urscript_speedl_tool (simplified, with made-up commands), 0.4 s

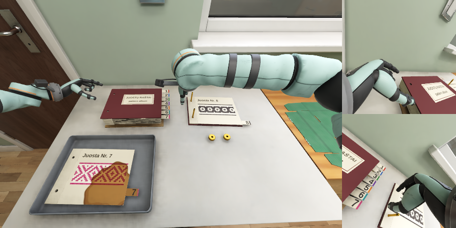R 51 349 374, -2 100 -2, 21 3 98, 20, tips 12 16 104, 13 62 105, 5 36 62. L -299 353 417, 90 43 3, 3 0 -100, 48, tips 13 2 104, 13 -81 105, 5 -37 62. Base. Head -2 31. Camera 453, 1 77 64, 100 -1 0

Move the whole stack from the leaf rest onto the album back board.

right: speedl(in_tool([0.019, -0.027, -0.004, 0.42, 0.20, 0.49]), a=5)
right: rq_move(222)
right: set_thumb([0.000, 0.011, 0.000])
right: set_index([0.002, -0.014, 0.000])
right: set_middle([0.000, 0.000, 0.000])
left: speedl(in_tool([-0.051, 0.005, 0.035, -0.01, 0.12, 0.00]), a=5)
left: rq_move(103)
left: set_thumb([0.000, 0.000, 0.000])
left: set_index([0.000, 0.000, 0.000])
left: set_middle([0.000, 0.000, 0.000])
set_base([0.000, 0.000, 0.000])
set_head([0.00, 0.00])
